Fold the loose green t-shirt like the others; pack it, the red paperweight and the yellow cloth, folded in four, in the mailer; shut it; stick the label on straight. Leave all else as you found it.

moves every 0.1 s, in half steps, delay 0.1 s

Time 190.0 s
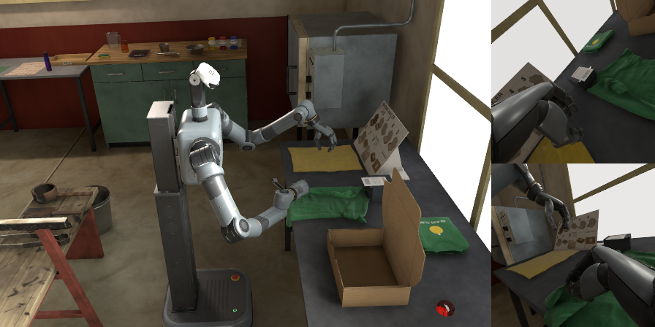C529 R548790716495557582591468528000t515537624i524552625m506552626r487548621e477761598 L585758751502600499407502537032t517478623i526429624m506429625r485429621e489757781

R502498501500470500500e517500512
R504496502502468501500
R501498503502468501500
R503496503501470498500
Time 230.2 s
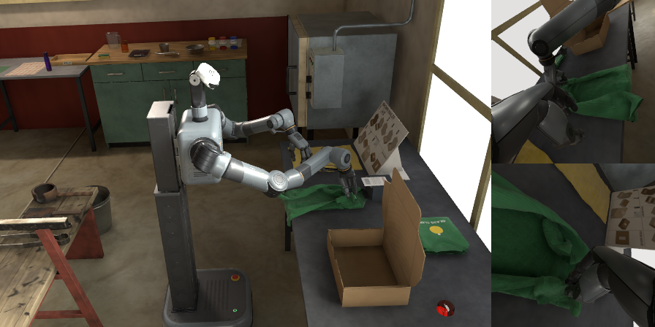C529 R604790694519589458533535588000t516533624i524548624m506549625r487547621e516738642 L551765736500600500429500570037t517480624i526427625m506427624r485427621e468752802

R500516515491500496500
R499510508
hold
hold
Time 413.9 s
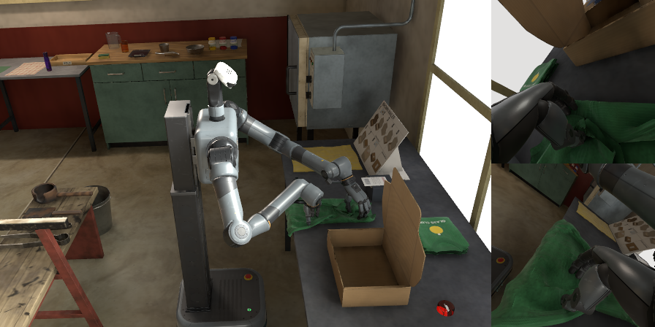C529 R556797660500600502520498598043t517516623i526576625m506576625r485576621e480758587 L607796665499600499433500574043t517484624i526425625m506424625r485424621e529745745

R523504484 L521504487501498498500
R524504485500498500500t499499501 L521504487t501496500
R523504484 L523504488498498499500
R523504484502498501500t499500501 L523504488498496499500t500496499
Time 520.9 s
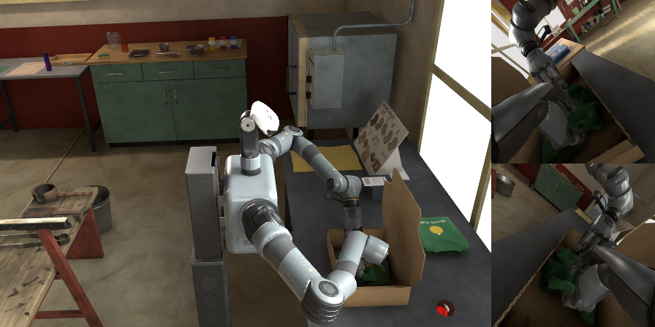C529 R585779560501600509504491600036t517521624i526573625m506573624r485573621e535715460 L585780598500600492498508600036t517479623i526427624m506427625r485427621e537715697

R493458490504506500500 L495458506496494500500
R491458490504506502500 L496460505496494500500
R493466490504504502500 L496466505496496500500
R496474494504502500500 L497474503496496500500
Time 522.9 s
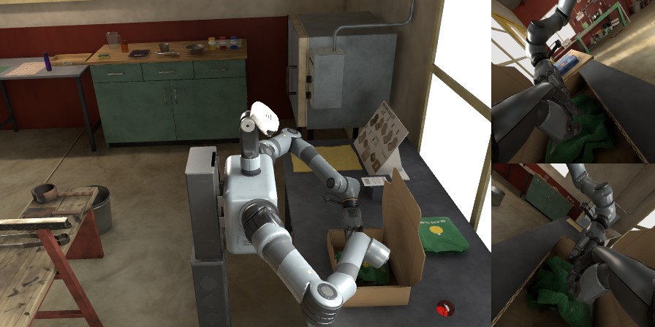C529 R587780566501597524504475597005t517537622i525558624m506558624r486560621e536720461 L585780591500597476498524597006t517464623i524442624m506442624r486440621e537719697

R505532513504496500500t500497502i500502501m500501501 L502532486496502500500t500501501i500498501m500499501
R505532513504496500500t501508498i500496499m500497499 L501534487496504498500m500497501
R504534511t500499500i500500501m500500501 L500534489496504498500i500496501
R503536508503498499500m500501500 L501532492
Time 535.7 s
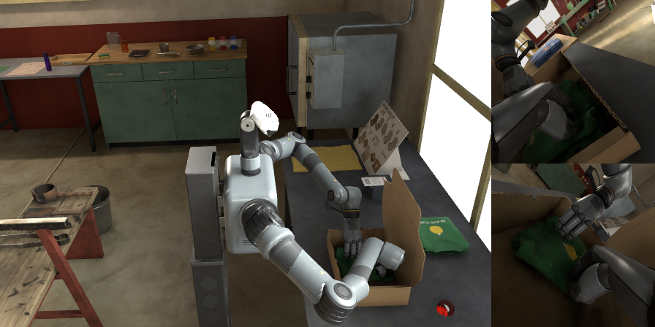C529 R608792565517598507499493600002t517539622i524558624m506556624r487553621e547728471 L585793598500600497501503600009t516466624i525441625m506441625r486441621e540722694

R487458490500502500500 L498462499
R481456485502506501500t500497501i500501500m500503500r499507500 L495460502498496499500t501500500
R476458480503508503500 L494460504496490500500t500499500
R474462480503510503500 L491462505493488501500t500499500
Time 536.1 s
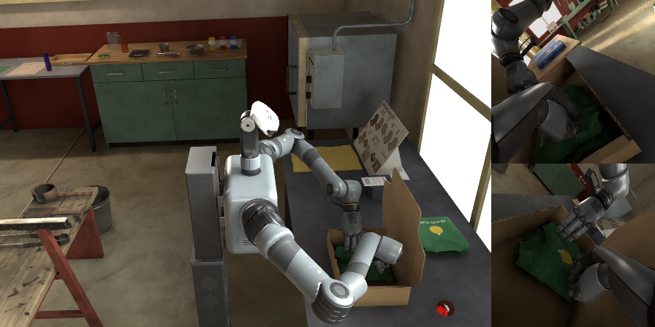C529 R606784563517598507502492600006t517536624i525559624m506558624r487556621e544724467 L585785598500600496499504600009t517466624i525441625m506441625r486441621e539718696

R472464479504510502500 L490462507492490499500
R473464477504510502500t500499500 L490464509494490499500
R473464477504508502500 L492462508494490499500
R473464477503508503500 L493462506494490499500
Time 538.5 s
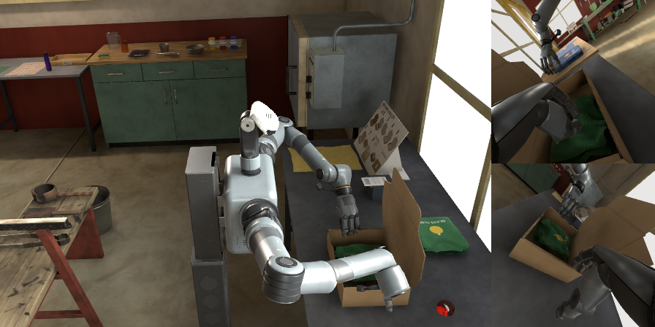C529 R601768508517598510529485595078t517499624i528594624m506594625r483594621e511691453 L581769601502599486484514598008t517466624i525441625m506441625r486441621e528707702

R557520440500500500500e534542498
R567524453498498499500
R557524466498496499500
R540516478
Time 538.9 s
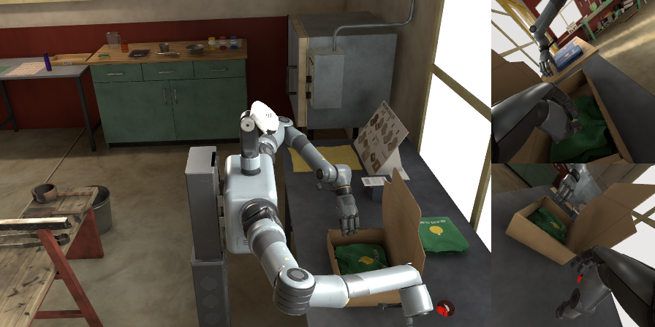C529 R612772499516598510527485595078t517500624i528594624m506594625r483594621e517699453 L581769601502599486484514598008t517466624i525441625m506441625r486441621e528707702

R522506490
hold
hold
hold
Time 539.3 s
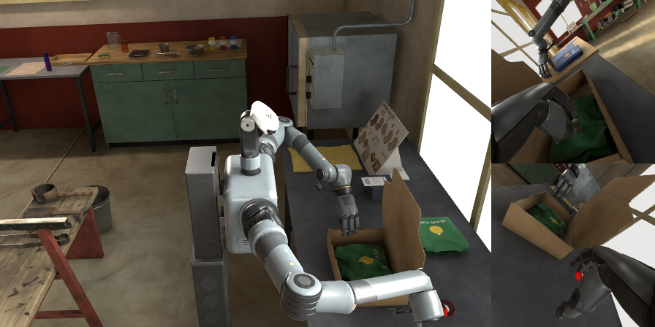C529 R616774497516598510526486595078t517500624i528594624m506594625r483594621e522704454 L581769601502599486484514598008t517466624i525441625m506441625r486441621e528707702

R514504502500498500500
R530506502499496502500
R546510505497496501500
R560512507497494501500
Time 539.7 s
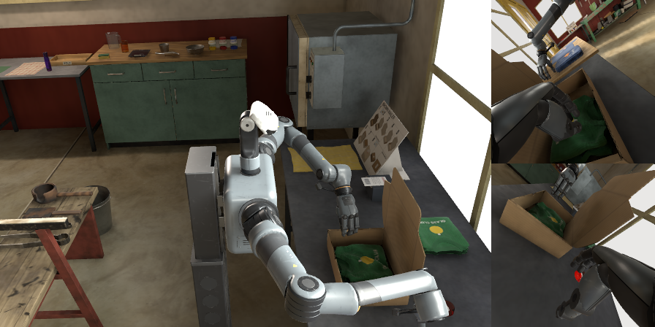C529 R621775497516598510525486596078t517500624i528594624m506594625r483594621e524707455 L581769601502599486484514598008t517466624i525441625m506441625r486441621e528707702

R565514511497492501500
R563514517497494501500
R559514524495496502500e562522538
R556514531495496502500e560516542
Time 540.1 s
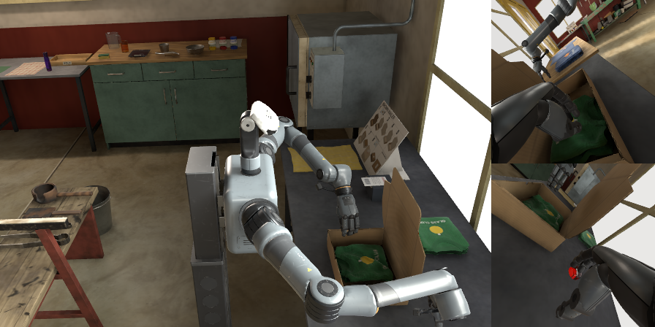C529 R634778500514599509520489597078t517500624i528594624m506594625r483594621e537715461 L581769601502599486484514598008t517466624i525441625m506441625r486441621e528707702

R555512540495498502500e557516545
R551512542495498502500e558510548
R545512546495498502500e551506547
R540512553496498500500e543510546
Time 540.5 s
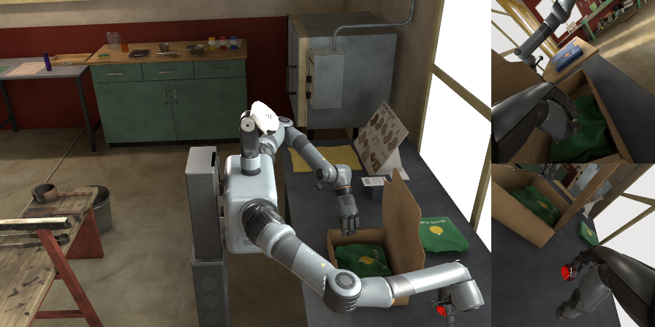C529 R645781508511599505518493598078t517500624i528594624m506594625r483594621e551719471 L581769601502599486484514598008t517466624i525441625m506441625r486441621e528707702

R534510557
R525508557
R518506548
R513504534
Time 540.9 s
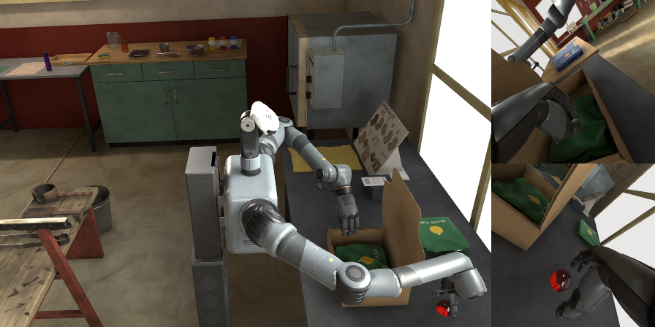C529 R652783521511599503517495598078t517500624i528594624m506594625r483594621e560721482 L581769601502599486484514598008t517466624i525441625m506441625r486441621e528707702

R507502518
R502502505
hold
hold
R498506504499500502500
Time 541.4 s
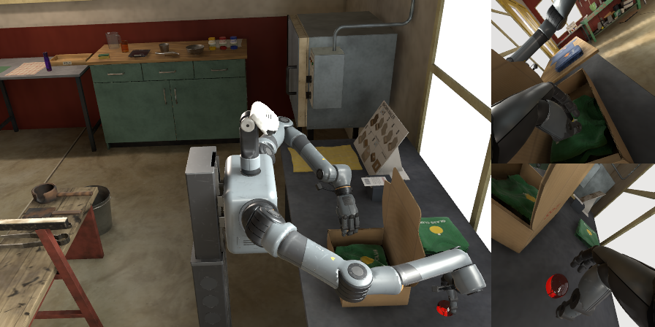C529 R653783524511599503517495598078t517500624i528594624m506594625r483594621e561722483 L581769601502599486484514598008t517466624i525441625m506441625r486441621e528707702

R501514507498500504500
R501522512498502505500
R502526514497502507500
R501530513497500507500
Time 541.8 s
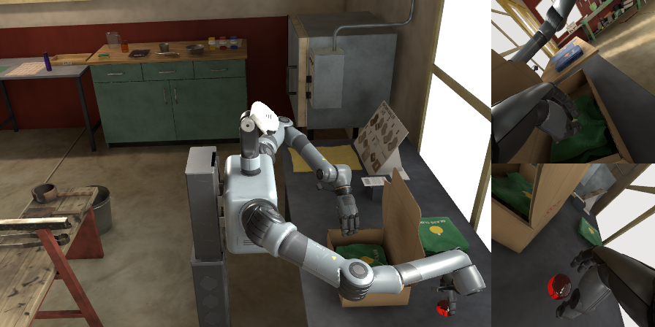C529 R653788526507600501518497598078t517500624i528594624m506594625r483594621e563723487 L581769601502599486484514598008t517466624i525441625m506441625r486441621e528707702

R500532509498500505500
R500534504
R501532503
R502526501
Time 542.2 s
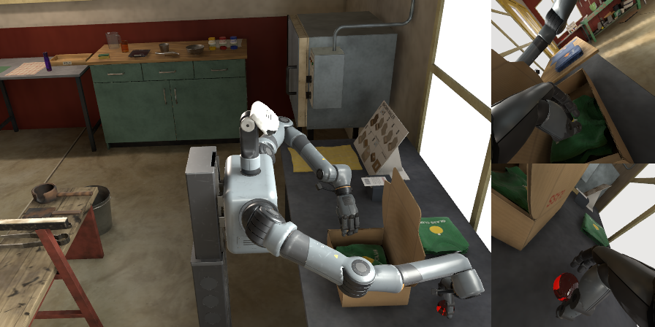C529 R653794527505600500518499598078t517500624i528594624m506594625r483594621e564725491 L581769601502599486484514598008t517466624i525441625m506441625r486441621e528707702

R499518502
R500510500
hold
hold
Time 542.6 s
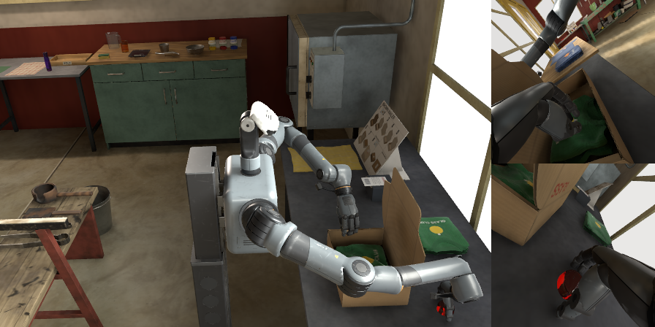C529 R653797527505600500518499598078t517500624i528594624m506594625r483594621e565727493 L581769601502599486484514598008t517466624i525441625m506441625r486441621e528707702

hold
Rt500502500i500496500m500497500r500497500
Rt500507500i499490500m500492500r501491500
Rt500511500i499487500m500488500r501487500
Rt500511500i499487500m500488500r501488500
Rt500510500i499495500m500489500r501490500
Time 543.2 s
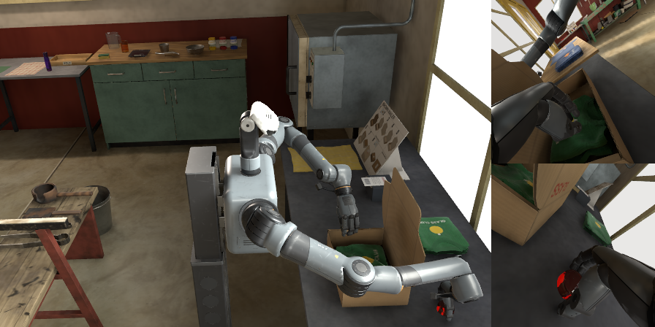C529 R653797527505600500518499598060t517507624i527582624m506584625r484583621e565727493 L581769601502599486484514598008t517466624i525441625m506441625r486441621e528707702

Rt500510500i500495500m500495500r500495500
Rt500499500i500499500m500501500r500495500
Rt501505500i500495500m500499500
Rt501512499i499491499m500496499
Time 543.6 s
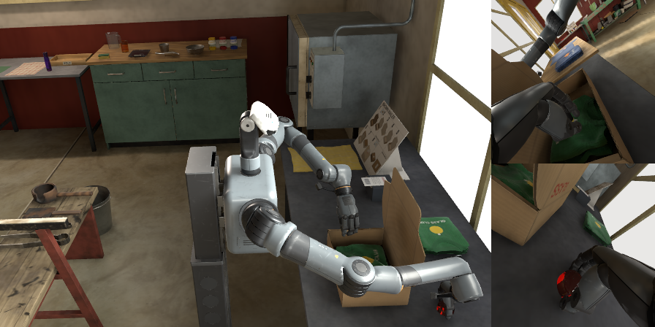C529 R653797527505600500518499598050t516512624i526578625m506578625r485576621e565727493 L581769601502599486484514598008t517466624i525441625m506441625r486441621e528707702

Rt502518497i499489498m500495498
Rm500496499
Rt502520497i499486498m500493499r500496500
Rm500492499
hold
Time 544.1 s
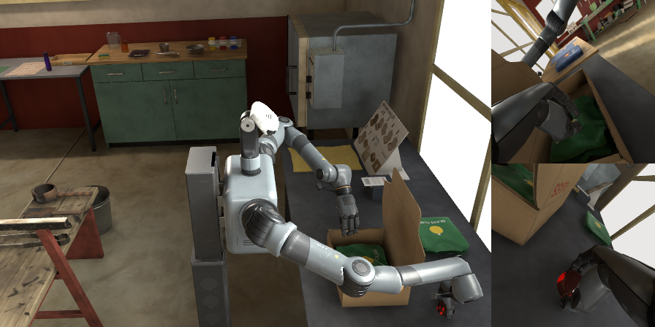C529 R653797527505600500518499598047t516514623i526577625m506577624r485572621e565727493 L581769601502599486484514598008t517466624i525441625m506441625r486441621e528707702

Rt502520497
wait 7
R500494500
R498488499
R498482499
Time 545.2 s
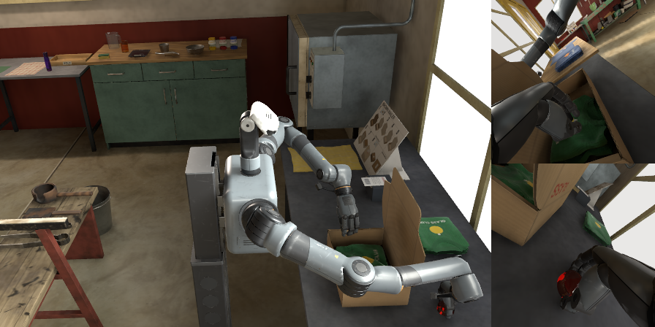C529 R653797527505600500518499598047t516513624i526576625m506576625r485570621e565727493 L581769601502599486484514598008t517466624i525441625m506441625r486441621e528707702

R499478497e499484488
R499474497
R499474497
R498480499
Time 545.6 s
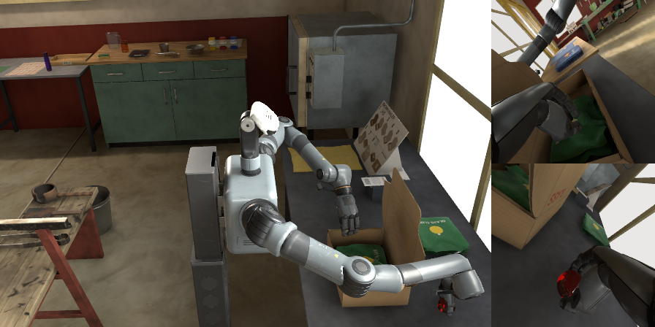C529 R653792527505600500518499598047t516513624i526576625m506576625r485570621e564724490 L581769601502599486484514598008t517466624i525441625m506441625r486441621e528707702

R500484500
hold
R500496500
hold
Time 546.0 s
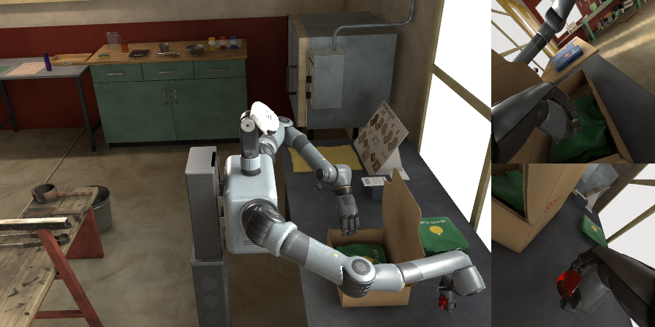C529 R653790527505600500518499598047t516513624i526576625m506576625r485570621e564723489 L581769601502599486484514598008t517466624i525441625m506441625r486441621e528707702

hold
R494490484501500498500
R489482466
R482472446502500496500
R476464435502500495500
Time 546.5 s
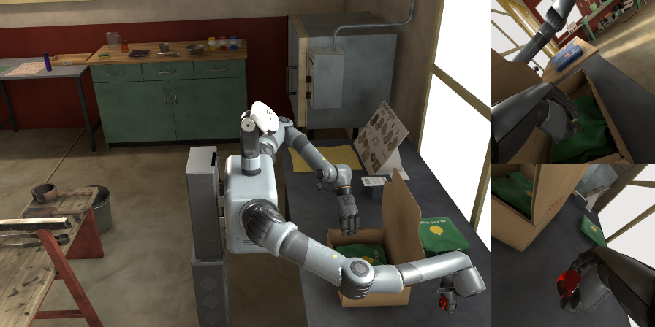C529 R652788523506600500518498598047t516513624i526576625m506576625r485570621e562722486 L581769601502599486484514598008t517466624i525441625m506441625r486441621e528707702

R470462430504502495500
R461462435504502495500
R451466443503504497500e446472439
R441468452503506499500
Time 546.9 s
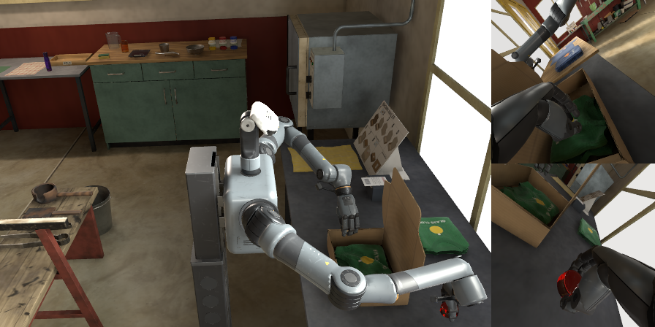C529 R646781509510599503519495598047t516513624i526576625m506576625r485570621e553720474 L581769601502599486484514598008t517466624i525441625m506441625r486441621e528707702

R433470459502506501500
R427470467502506501500
R424474479502510501500
R422476489501516503500
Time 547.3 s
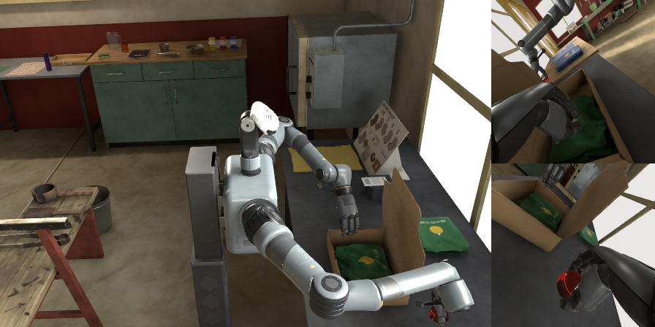C529 R633774500511599504524493597047t516513624i526576625m506576625r485570621e538712461 L581769601502599486484514598008t517466624i525441625m506441625r486441621e528707702

R421476500503518503500
R420478508503518503500
R427482522500520504500
R435486537501522507500
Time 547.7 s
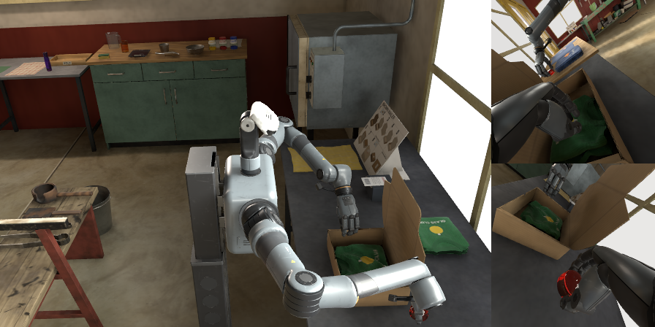C529 R614769500510599504538492592047t516513624i526576625m506576625r485570621e518697454 L581769601502599486484514598008t517466624i525441625m506441625r486441621e528707702

R447488551501526507500
R455492561501530507500
R459494567500530509500
R462494571500530509500
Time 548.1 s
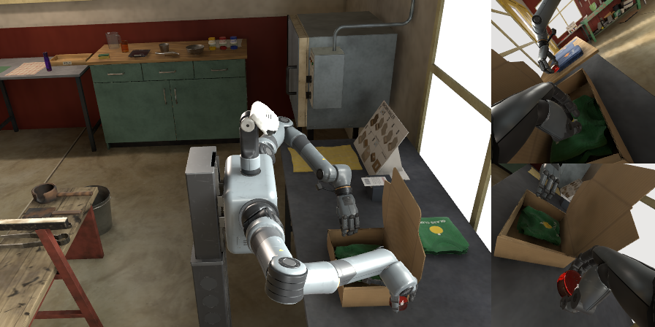C529 R602767511506600503557494582047t516513624i526576625m506576625r485570621e511689454 L581769601502599486484514598008t517466624i525441625m506441625r486441621e528707702

R469494574499532506500t503521497
R476498579500532504500
R486502581500532504500
R494504583500530504500
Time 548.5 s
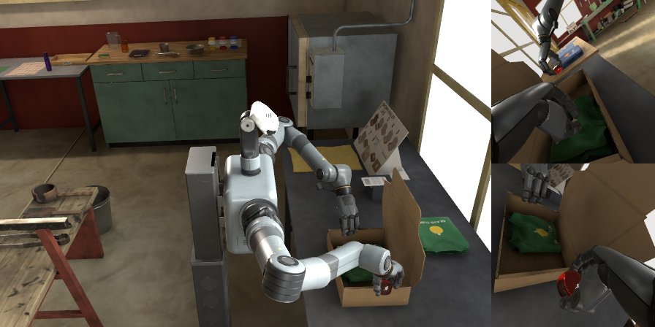C529 R596766527502600501574498567047t516513624i526576625m506576625r485570621e514694453 L581769601502599486484514598008t517466624i525441625m506441625r486441621e528707702

R501504581499530502500e556614503
R504506579499532502500e559632515 Le504496502
R505514568500530500500
R503522558500522500500
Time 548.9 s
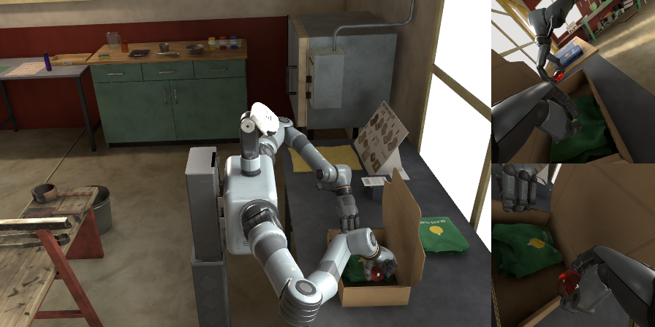C529 R596768544500600501587500549047t516513624i526576625m506576625r485570621e526718456 L581769601502599486484514598008t517466624i525441625m506441625r486441621e528706702

R502532536
R502534516500504500500
R501524503
hold
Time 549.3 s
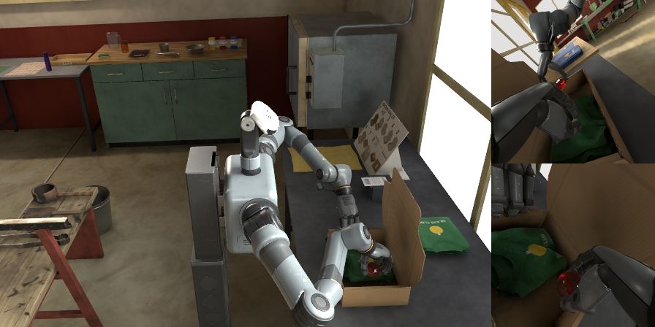C529 R596775551500600500591500542047t517513624i526576625m506576625r485570621e530727460 L581769601502599486484514598008t517466624i525441625m506441625r486441621e528706702

R498500499
hold
hold
R500508500
